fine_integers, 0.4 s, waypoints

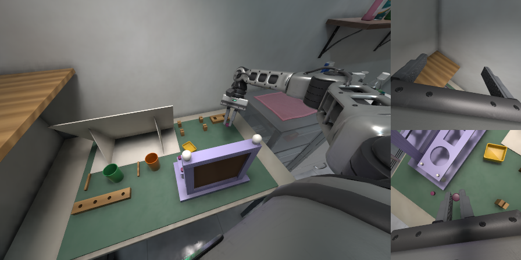R 434 -387 163, -28 41 -87, 82 57 0, 15. L 533 146 805, 85 27 -45, 30 -95 0, 110. Base. Head -29 46. Camera 111 -39 576, 61 -33 -72, -48 -88 0
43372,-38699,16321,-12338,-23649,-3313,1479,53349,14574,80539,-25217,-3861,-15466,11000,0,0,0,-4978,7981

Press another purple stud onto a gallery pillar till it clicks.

37214,-35937,16320,-5713,-25671,-1479,0,53341,14573,80543,-25218,-3859,-15468,11000,-27,1,-1,-4972,7982
